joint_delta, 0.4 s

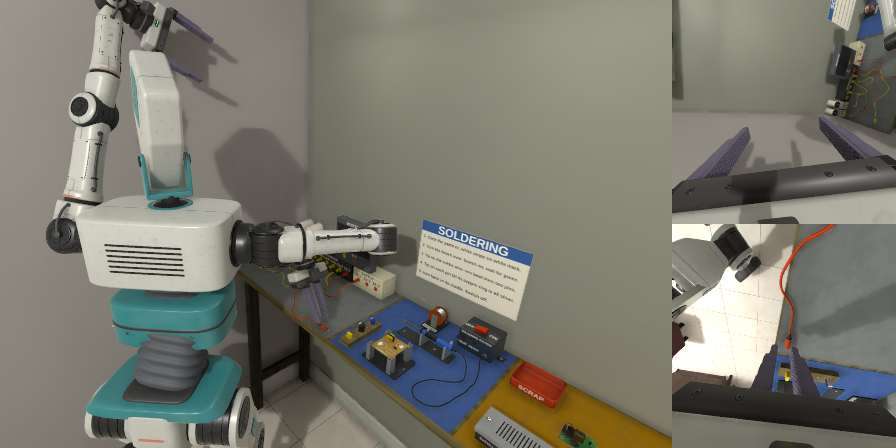R joints 86 73 -107 135 -98 102 17, 223 -366 849, -31 -34 -89, 74 -68 0, 24. L joints 157 -7 100 8 121 100 -90, 452 41 1616, 62 -64 -45, -51 10 -85, 128. Torso joints 347. Base. Camera -722 -426 1516, 94 2 -34, 4 -100 4

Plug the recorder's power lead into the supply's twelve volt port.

R466500483476454463485500 B500500500
